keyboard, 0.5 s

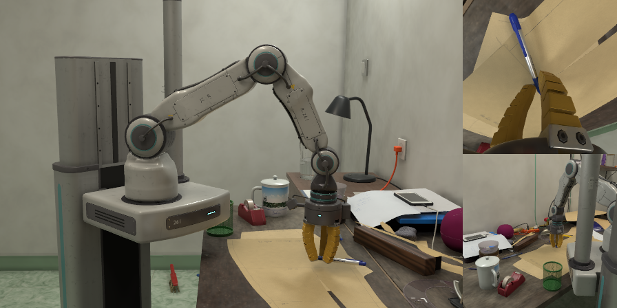R 223 448 1172, 0 100 0, -35 0 -94, 15. Camera 478, 0 16 99, 100 0 0

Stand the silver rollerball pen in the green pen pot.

> a23 r75 w72 i1 q16 j6 x4
